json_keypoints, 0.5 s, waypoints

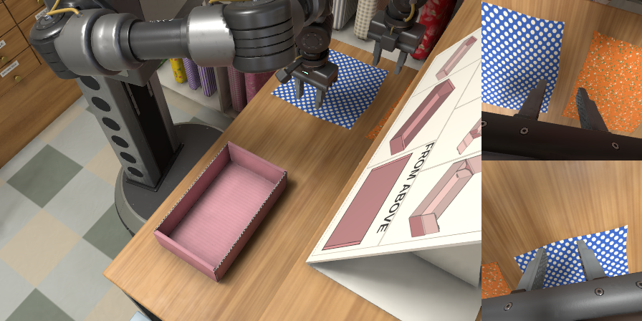R 462 0 68, 0 0 -100, -96 28 0, 44. L 613 123 112, 0 0 -100, 98 -22 0, 44. Base. Camera 648 -710 887, -27 49 -83, 92 38 -8
{"right": {"points": [462.7, 0.1, 187.6, 493.2, -8.8, 67.6, 431.6, 9.1, 67.7]}, "left": {"points": [613.5, 122.6, 232.0, 644.5, 115.4, 111.9, 581.9, 129.6, 112.0]}, "base": [0.0, 0.0, 0.000]}

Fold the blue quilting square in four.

{"right": {"points": [459.8, 24.1, 150.0, 490.7, 16.8, 30.0, 428.2, 31.1, 30.1]}, "left": {"points": [613.4, 122.5, 232.0, 644.7, 115.7, 112.1, 582.1, 129.6, 112.0]}}
